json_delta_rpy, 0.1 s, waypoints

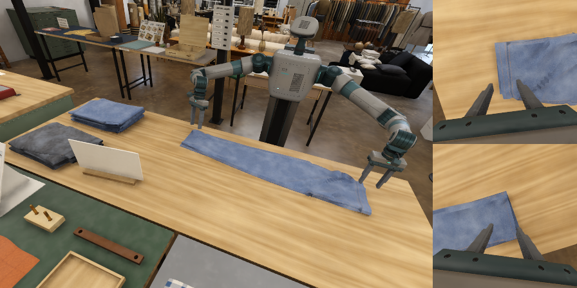R 592 -477 911, 24 1 -97, -46 -88 -12, 66. L 678 486 909, 2 0 -100, 0 -100 0, 66. Base. Camera 1602 -25 1617, -76 -23 -61, -35 93 8

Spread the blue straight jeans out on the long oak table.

{"right": {"position": {"x": 22.6, "y": 5.9, "z": -13.5}, "rotation": {"roll": -2.0, "pitch": 7.5, "yaw": 15.2}}, "left": {"position": {"x": 18.4, "y": -7.3, "z": 2.1}, "rotation": {"roll": 0.2, "pitch": -0.9, "yaw": -0.1}}, "base": {"forward": 0.2, "left": 0.0, "turn_left": 0.0}}
